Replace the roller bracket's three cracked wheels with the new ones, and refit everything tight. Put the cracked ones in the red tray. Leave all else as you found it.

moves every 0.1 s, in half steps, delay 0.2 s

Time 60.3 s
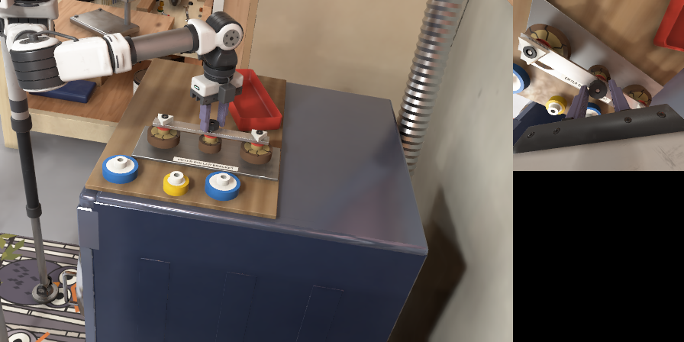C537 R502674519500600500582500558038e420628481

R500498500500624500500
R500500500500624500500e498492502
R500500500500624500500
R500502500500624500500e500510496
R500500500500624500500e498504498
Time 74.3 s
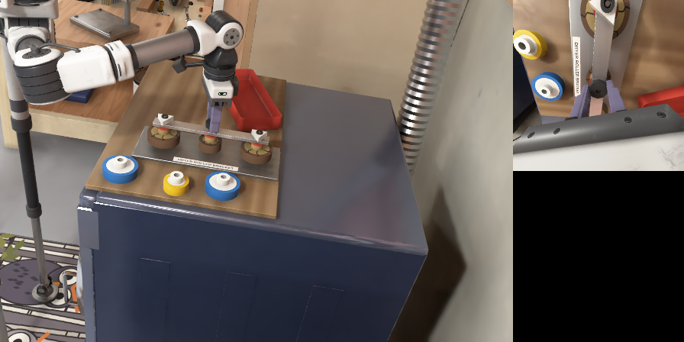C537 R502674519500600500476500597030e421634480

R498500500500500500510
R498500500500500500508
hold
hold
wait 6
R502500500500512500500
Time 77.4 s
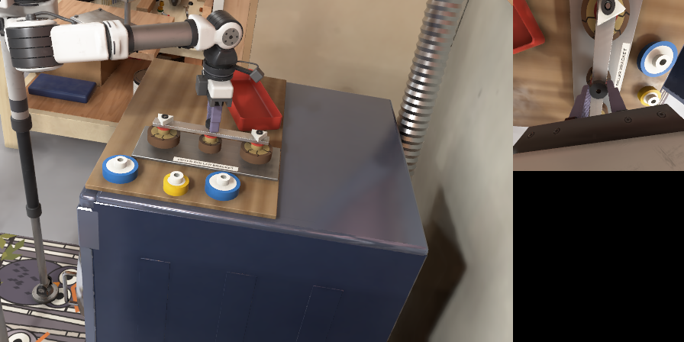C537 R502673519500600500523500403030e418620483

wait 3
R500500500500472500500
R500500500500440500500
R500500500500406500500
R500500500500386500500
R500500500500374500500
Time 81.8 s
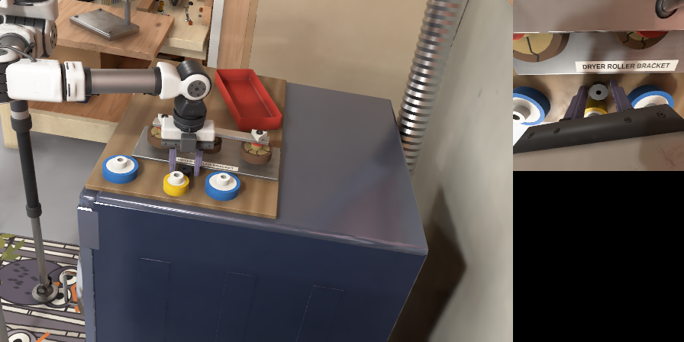C537 R489693497500600500599500513043e401633475

R500476500
R500452500500506500500
R496432504500540500500
R492428512500578500500
R485428526500602500500
R477434535500608500500e484460511
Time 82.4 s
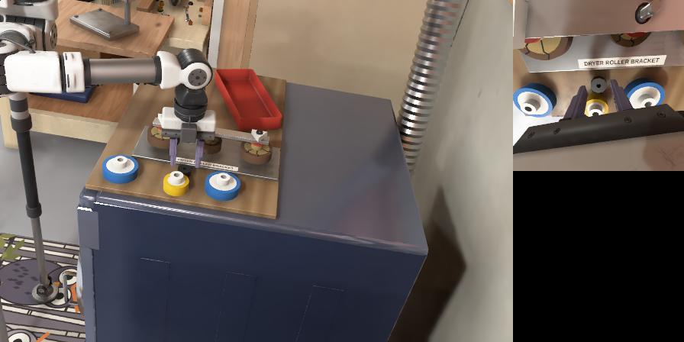C537 R489685497500600500600500504043e401629476

R471442545500610500500e480464511
R466452551500610500500e482482505
R464462557500610500500e482482505
R462472559502608500500e484492501
R460484561502600500500e486492502
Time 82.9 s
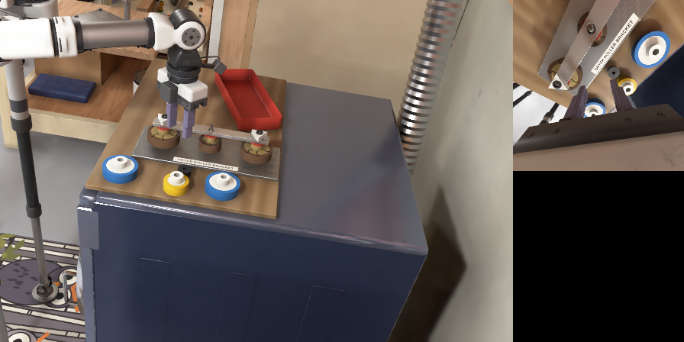C537 R483669506500600500564499423043e396618479

R464500557502586500500e492504498
R477526537500554500500e496516494
R492548514
R498550502
R500536500502500500460
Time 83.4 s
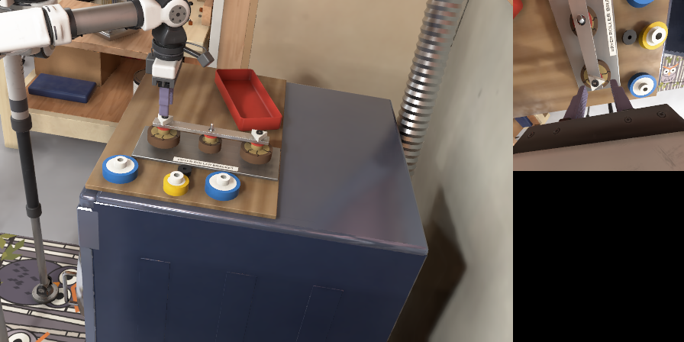C537 R474667520501600500493500400043e393618478

R500518502500500500460
R500506500500500500460
R500502500500498500467
hold
hold
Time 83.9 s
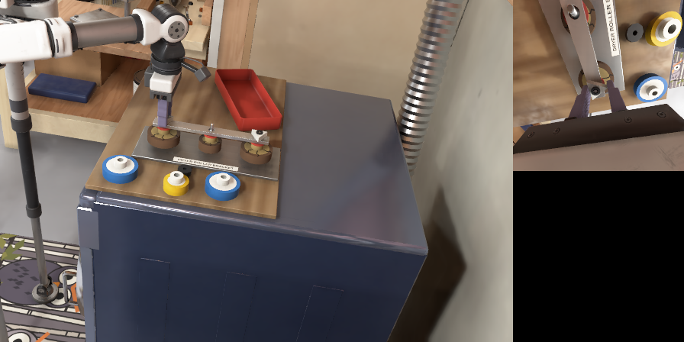C537 R474675520501600500491500400030e394621477

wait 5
R500486500
R500472500
R500452500
R500452506
R507472532
R514500562
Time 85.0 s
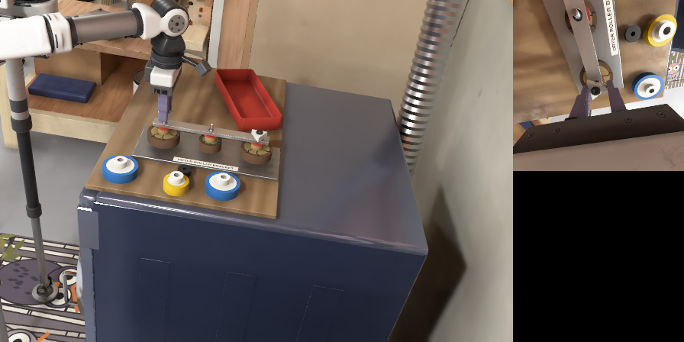C537 R474670520501600500492500400030e393620478

R519526591e576516504
R523540605e590526505
R525548611e596518515
R523550611
R521552609e595506533
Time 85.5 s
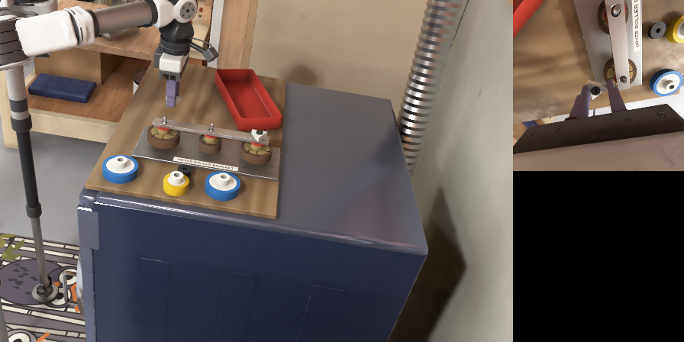C537 R477671536500600500492500400030e406620480

R521556605e603536531
R519562593e595548531
R516562575
R509552544
R503536518500500500513
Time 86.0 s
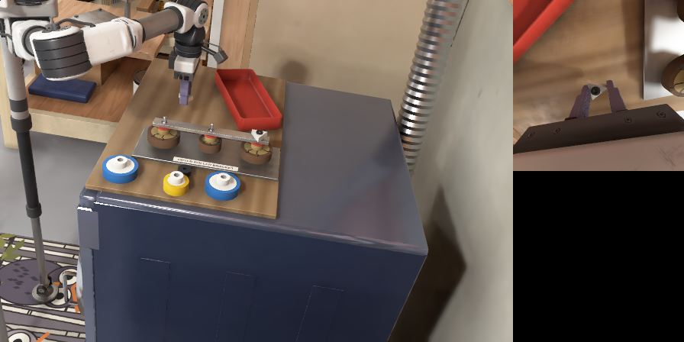C537 R482684563500600500492500400030e431625488

R500520502
hold
hold
hold
hold
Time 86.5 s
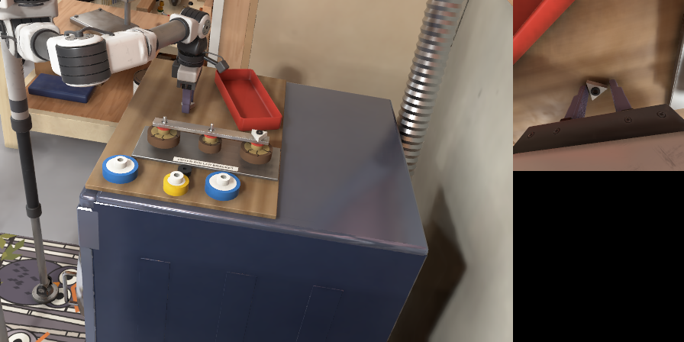C537 R483693568500600499492499400043e437628490

R500478500
R502458496
R510446484
R523446471
R544448447
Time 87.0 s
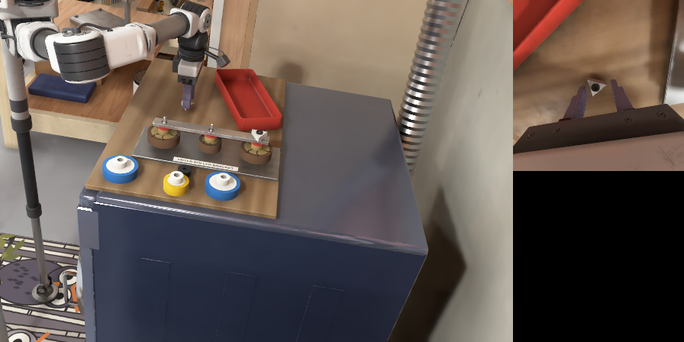C537 R484687568500600500491500400043e436626491

R560452428
R571456416
R573460414
R573464412
R573468412500502500500
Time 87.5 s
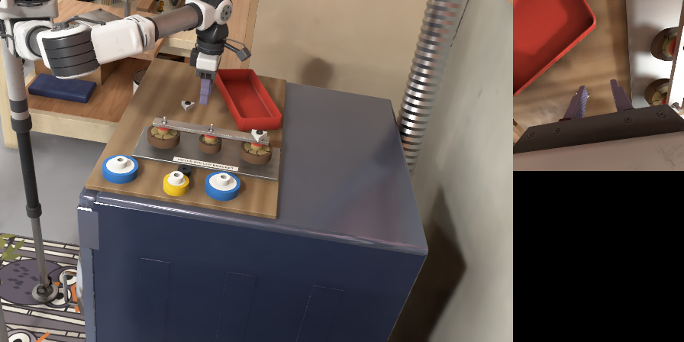C537 R497675552500600500492500400043e432623489

R573470412
R575472412
R575476410
R575482412
R566494422
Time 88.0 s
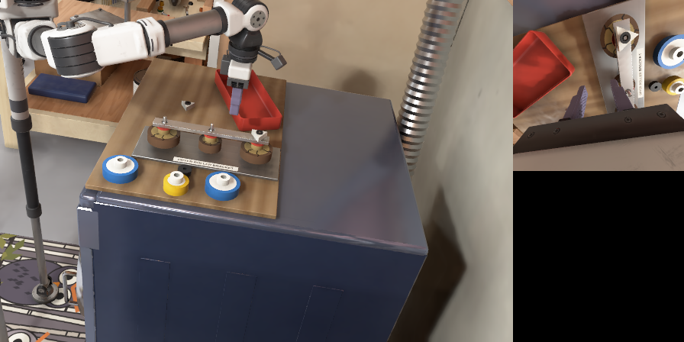C537 R516667530500600501491501400043e434623490

R554508438
R531532463
R512550488
R502550500
R500536502
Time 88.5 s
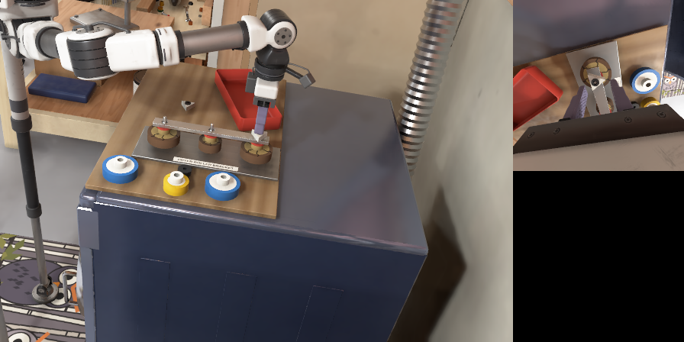C537 R529668515500600500491500400043e441626494

R502518500500500500500
hold
hold
R498500500500500500460
R498500500500500500460
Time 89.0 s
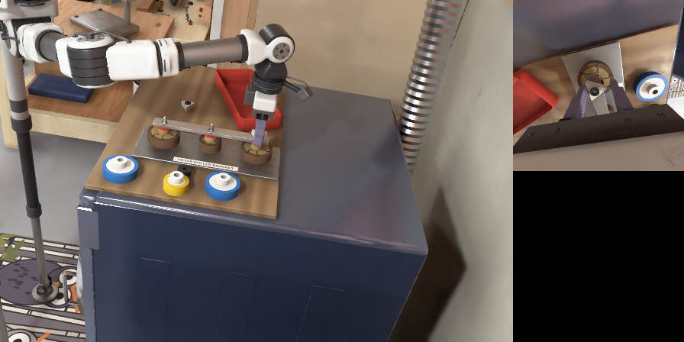C537 R529675515500600500491500400043e441629493

R500500500500500500460
hold
R500500500500500500460
hold
hold
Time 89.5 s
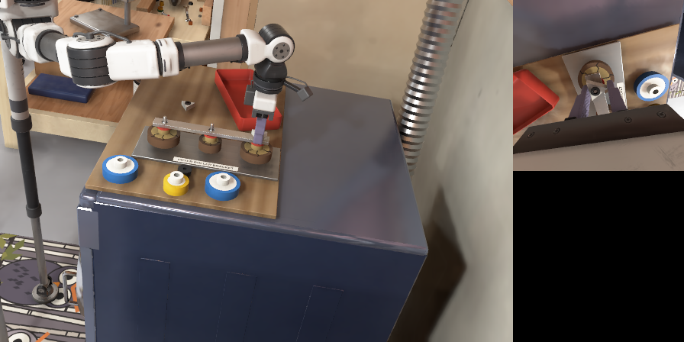C537 R529675516500600500491500400031e441629493

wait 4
R500486498
R500474498
R500458500
R502454508500504500500
R509476534500522500500
R514500562500546500500
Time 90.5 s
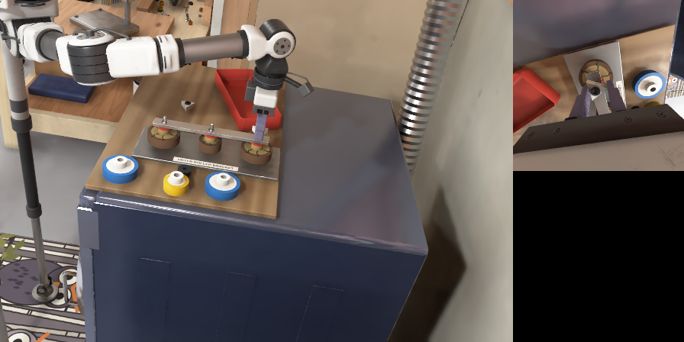C537 R529671515500600500491500400030e441627494

R517524583498568500500
R519542589500580500500
R517562585500586500500e533522523
R516576573500588500500
R510582550500580500500
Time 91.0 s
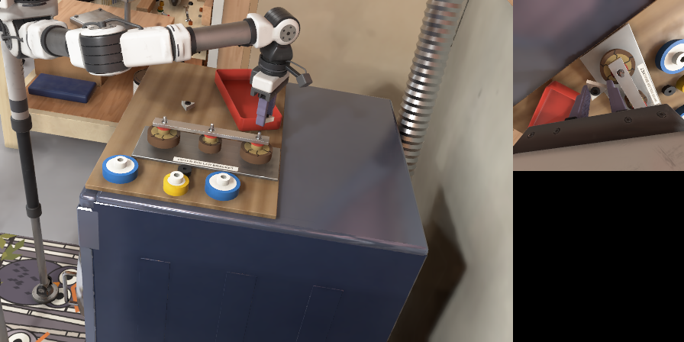C537 R532672530500600500451500413030e447625500

R507578530500566500500
R502560512500540498500
R500538504500518498513
R500516500
R500506500
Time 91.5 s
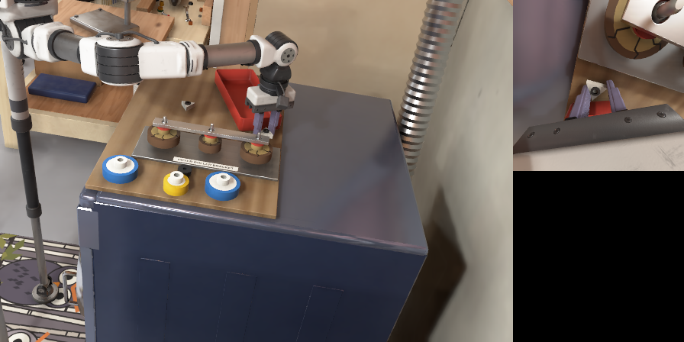C537 R534690542500600500410500456030e452632502

hold
hold
hold
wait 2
R500480498
R498458498500498500495
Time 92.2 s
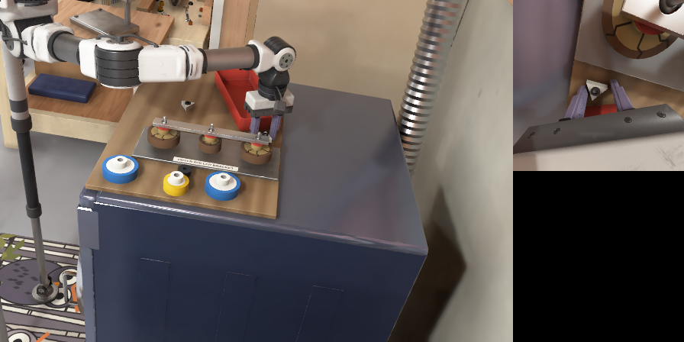C537 R534693542501600500409501458043e452633502

R494442494500496500500
R484442490500490500500
R463444473500466500500
R439446458500438500500
R422446444500422500500
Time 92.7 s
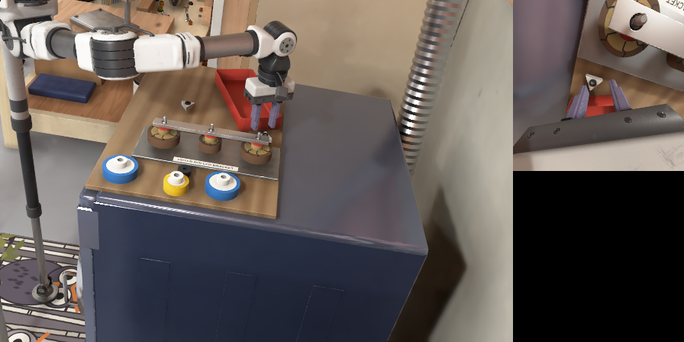C537 R532682540501600500412501453038e451629502

R414448441502416502500
R410454437500414502500
R412462439500418500500
R422480446500432500500
R437500458500448502500
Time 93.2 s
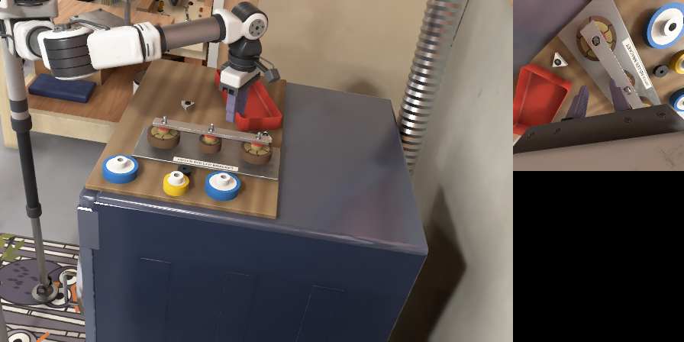C537 R512669526501600500461500408038e433624489

R465530475500470502500
R488550492
R500550498
R502534502500500500462e502524494
R500516500
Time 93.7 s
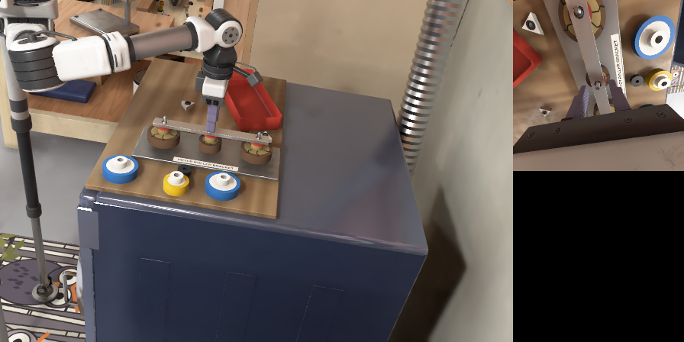C537 R501674519500600500492500400038e419628481

hold
hold
hold
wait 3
R500480500
R500458500
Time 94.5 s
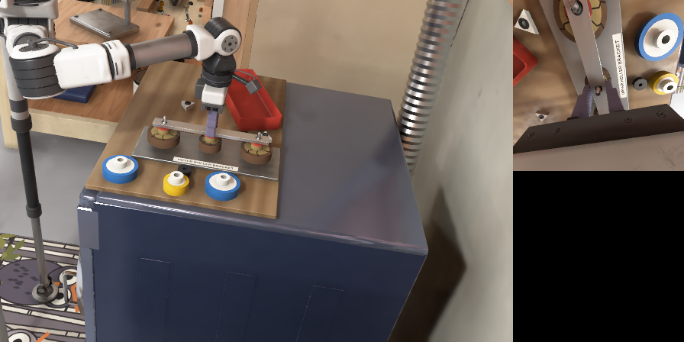C537 R501677519501600500492500400026e420631480

R500440502
R496442508500502500500
R489472532500504500500
R480512557500508500500
R474544579500512500500
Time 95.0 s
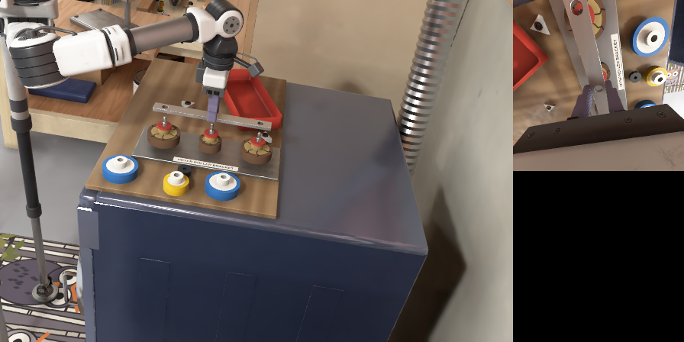C537 R501666520500600500491500400026e420626482

R469556587500514500500
R469564589500514500500
R471570587502514500500
R476572571502512500500
R482568553502510500500
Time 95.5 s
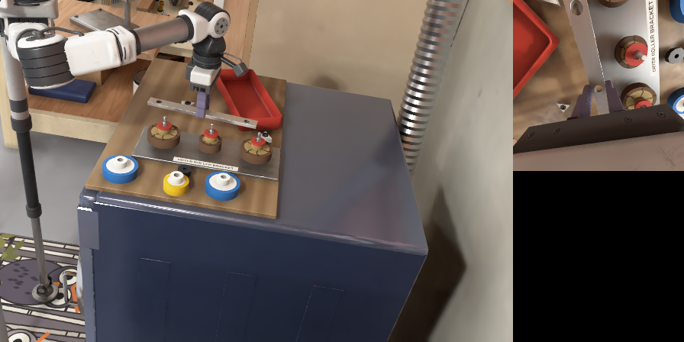C537 R494679540501600500480500402026e423627483

R491554530
R498536512500502500512
R500518502
hold
hold
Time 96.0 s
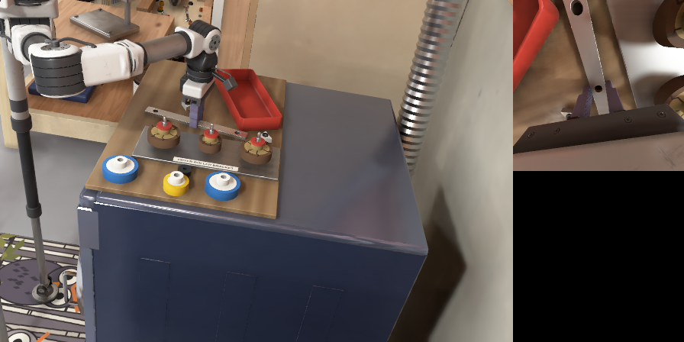C537 R491693549500600500474500403026e427631484

hold
hold
hold
hold
R500478500
R500456498500500500507
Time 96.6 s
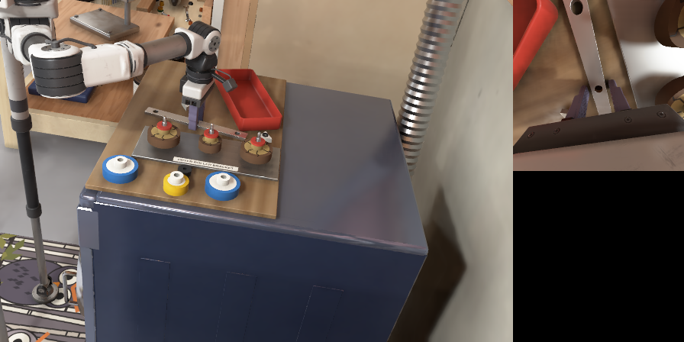C537 R491693549500600500474500403038e428632484

R506438492
R516438485
R539440465500494502500
R562444446500490502500
R576450432500490500500
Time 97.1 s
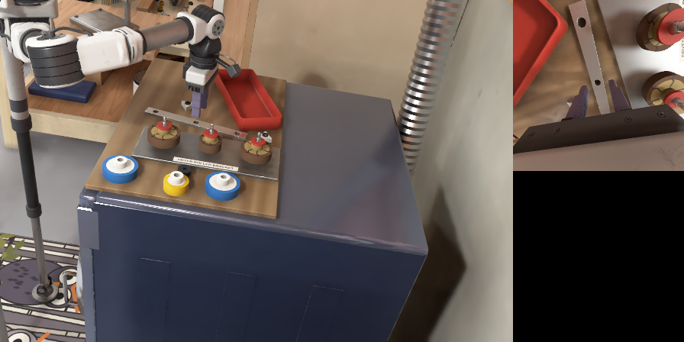C537 R493681547500600500475500403040e427627484

R580458428500490500500
R582464427500488500500
R584468427500488500500
R584474427498488500500
R580484428498490500500
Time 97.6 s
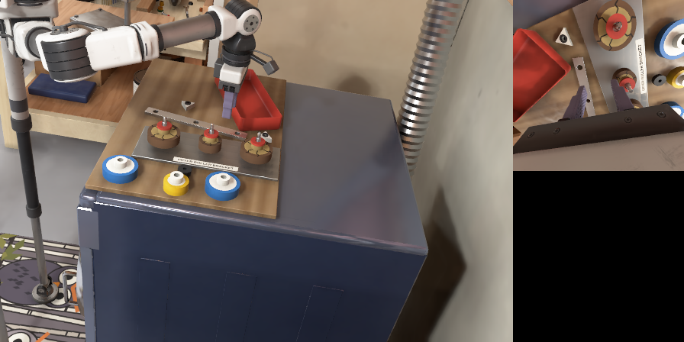C537 R512669530500600501484501401045e432625488

R564502444498492500500
R543524463
R521548483
R508562492
R502556498
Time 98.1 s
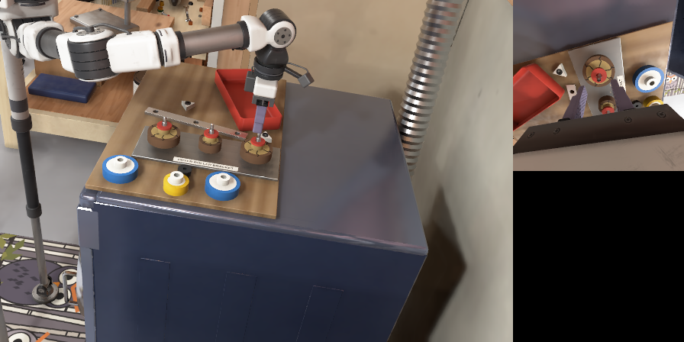C537 R528669517499600500491500400045e442626494

R500538500500500498500
R500518502
hold
R500500500
R500500500500500500460
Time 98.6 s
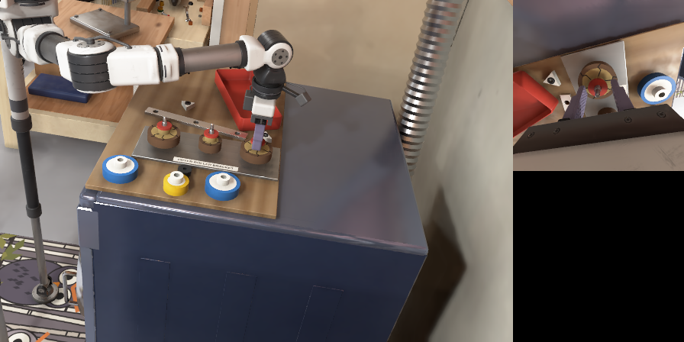C537 R529679516500600500491500400045e442632492

R500500500500500500460
R500500500500500500460
hold
hold
R500500500500500500466
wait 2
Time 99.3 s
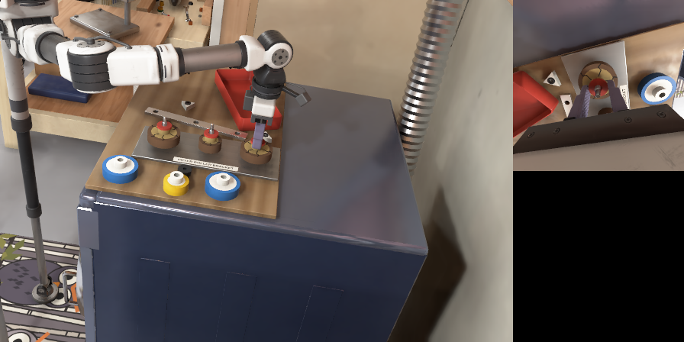C537 R529679517500600500491500400033e442632492

R500480498e502498502
R500460498
R500442498
R498440492
R497460472
R498492446
R497524420
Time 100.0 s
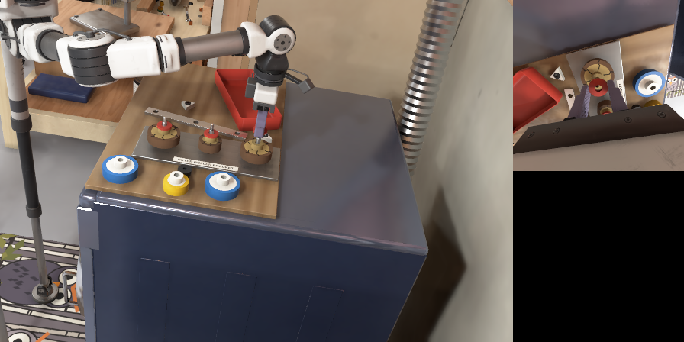C537 R529669516500600500491500400033e442628494

R495546410
R495564414
R496578424
R498584444
R499584462
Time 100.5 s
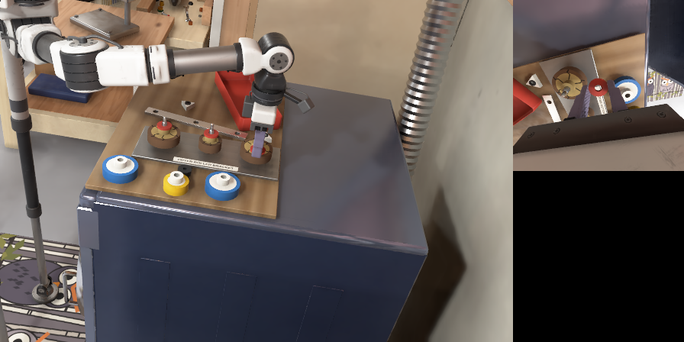C537 R528675498500600501491501400033e438632490

R499564480
R500542492500500500512
R500518500
hold
hold
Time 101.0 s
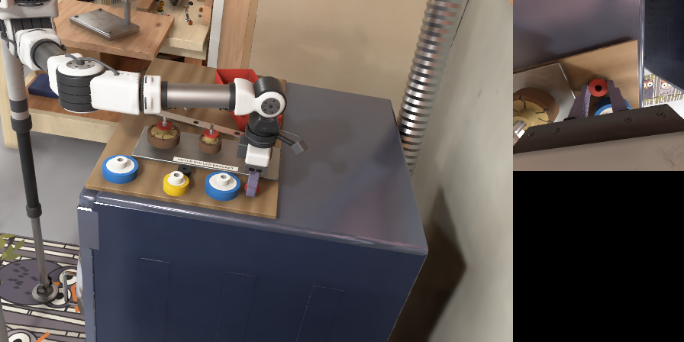C537 R528692489500600500491500400033e437640487

hold
hold
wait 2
R500488496
R500466500500500502496
R501434518
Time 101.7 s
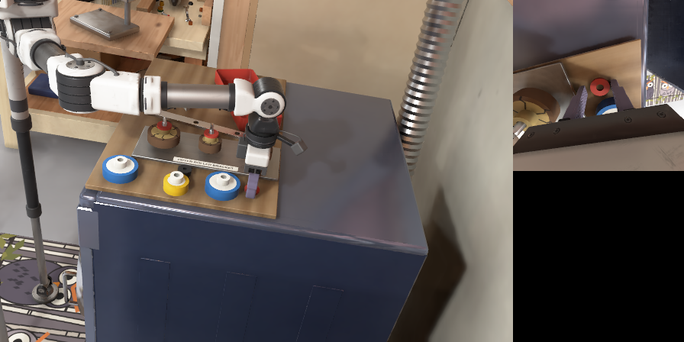C537 R528692490501600500491500400044e437640487

R503414540
R502410560
R504418572
R504428580
R505438584500500500500
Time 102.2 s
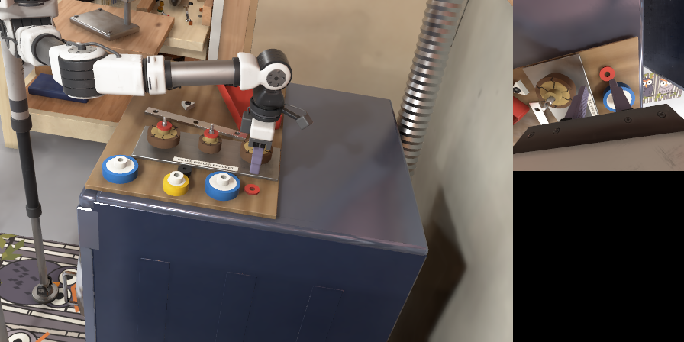C537 R528677496500600500491500400040e438633490

R504460576
R502488562
R501528534
R502560514
R502576502
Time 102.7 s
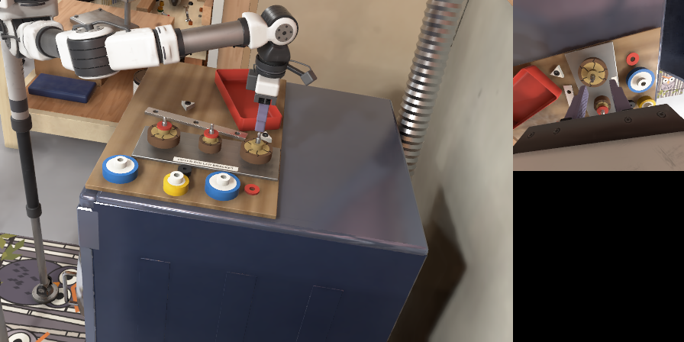C537 R528665515500600500491500400040e442625495

R502572500
R500554500
R498534500
R498516498
hold
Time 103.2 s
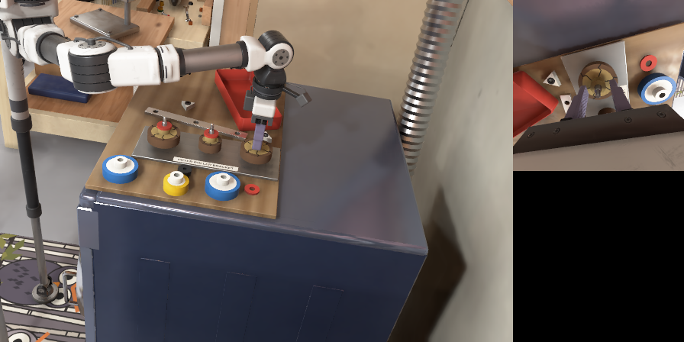C537 R529680517500600500491500400040e442632493

R500500500
R500500500500500500460
hold
hold
hold
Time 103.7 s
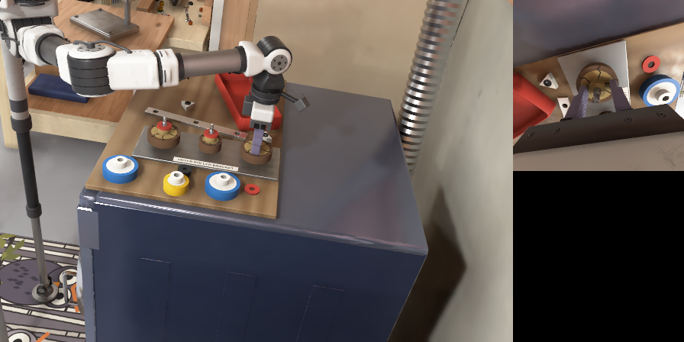C537 R528682516500600500491500400039e442633492

hold
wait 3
R500478498
R500450498
R500414498
R500394498
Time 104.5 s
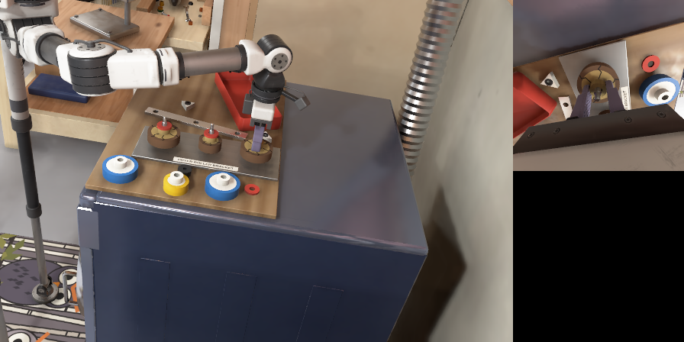C537 R529680517500600501491501400027e442633492

R500398502
R500420512
R501452544
R502478578
R503496606e527498525
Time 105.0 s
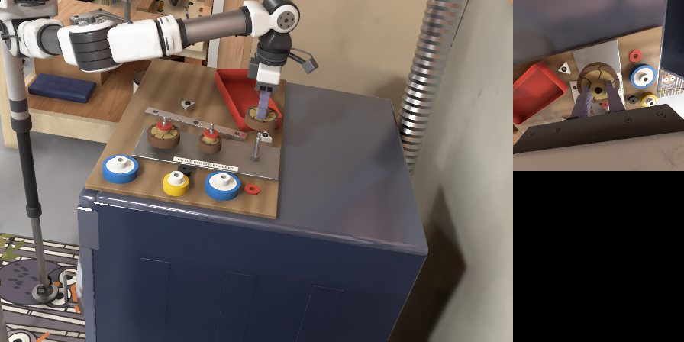C537 R528658518500600500491500400027e443623497

R502504618
R502512622
R502518620
R502528618
R501542610
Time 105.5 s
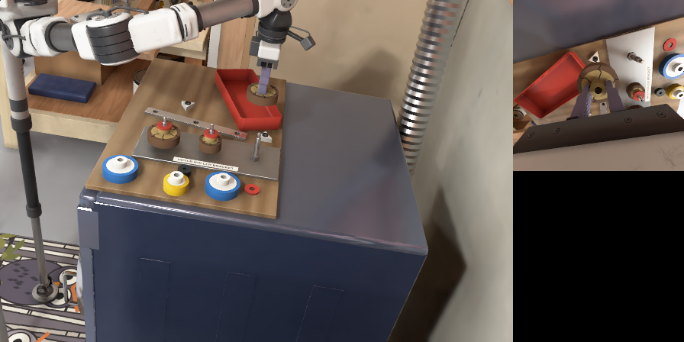C537 R529658545500600500491500400027e449621504

R501564582
R500582550
R499594522
R500592508
R500570500
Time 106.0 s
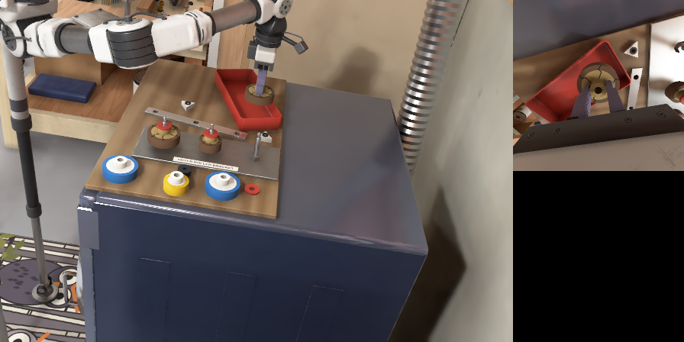C537 R529673566500600500491500400027e457625511

R500544500500500498513
R500518500
hold
hold
hold
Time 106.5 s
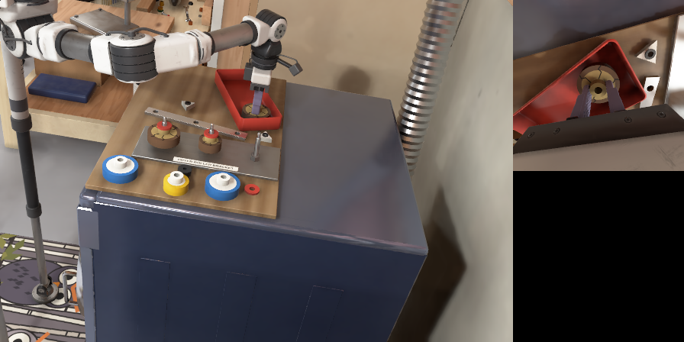C537 R529686566500600500491500400027e458632509

hold
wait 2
R500480500
R498460496
R497450484
R491458462
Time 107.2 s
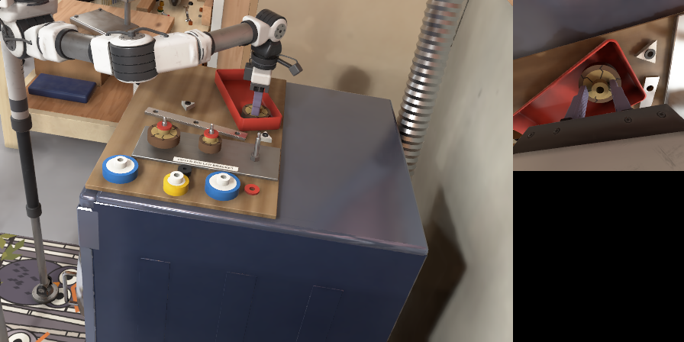C537 R529685566500600500491500400040e458632509

R484468429
R477480403
R476486387
R474492385
R474496385
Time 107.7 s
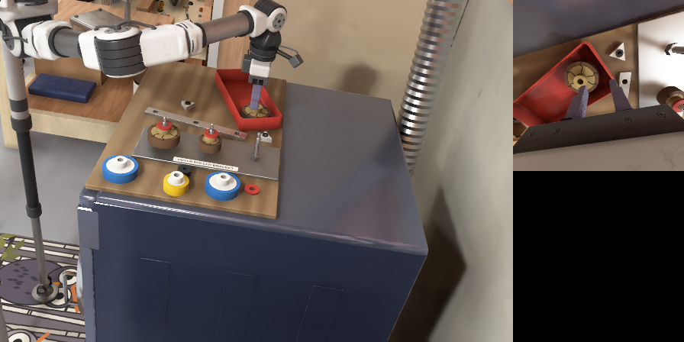C537 R526676554501600500491500400040e451627502

R474498385e443512452
R474500385
R474502385
R472504385
R474506385
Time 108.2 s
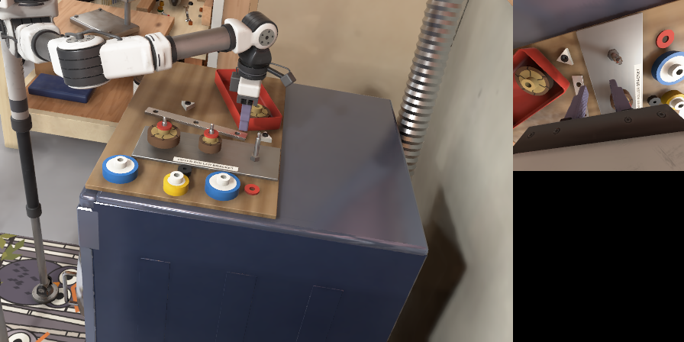C537 R520674525501600500491501400040e436629490

R474510385
R473516389
R477522407
R484526431
R493522464
